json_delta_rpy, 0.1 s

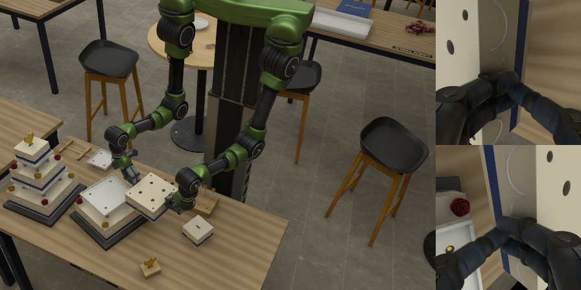R 442 -217 949, 15 64 -75, 17 73 66, 0, tips 0 -8 145, 12 -1 144, -12 -1 144. L 479 -29 951, -15 -64 -76, 17 74 -65, 0, tips 0 8 145, 12 0 144, -12 1 144. Base. Camera 1471 528 2293, -70 -26 -66, -41 91 7

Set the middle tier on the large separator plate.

{"right": {"position": {"x": 3.2, "y": -19.0, "z": 0.9}, "rotation": {"roll": 0.0, "pitch": 0.0, "yaw": -0.4}, "thumb": {"thumb_x": 0.0, "thumb_y": -1.3, "thumb_z": 0.6}}, "left": {"position": {"x": 4.1, "y": -19.2, "z": 1.3}, "rotation": {"roll": -0.2, "pitch": -0.2, "yaw": -0.5}}}
